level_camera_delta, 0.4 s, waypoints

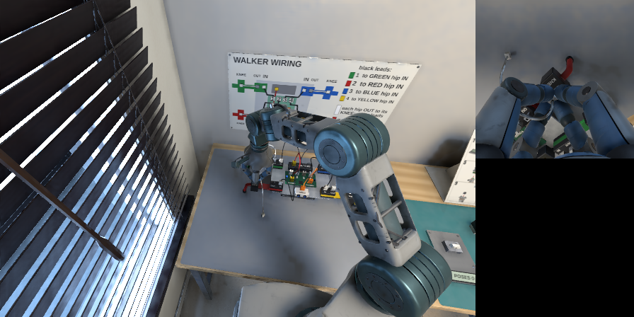R 69 674 509, 0 100 0, 14 0 99, 3, tips 0 -14 156, 13 0 159, 0 8 155, -13 0 160. Base. Camera 804, 0 75 66, 100 0 0

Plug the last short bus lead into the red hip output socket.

R500500500500501500497t500520487i474500481m500473479r527500481 B500500500
